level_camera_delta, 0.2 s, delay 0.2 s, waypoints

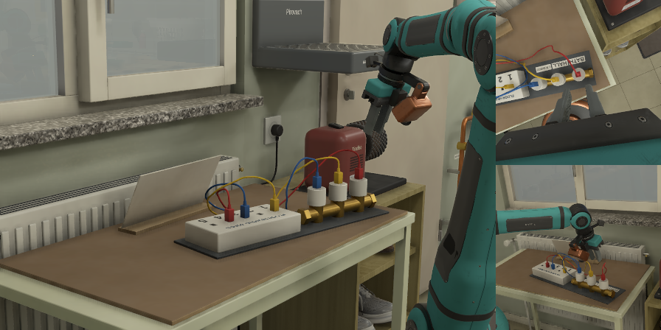R 297 289 1801, -23 94 27, 75 0 66, 27. Base. Camera 512, 0 21 98, 100 -1 0

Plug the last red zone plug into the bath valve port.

R497494504499500499500 B500500500
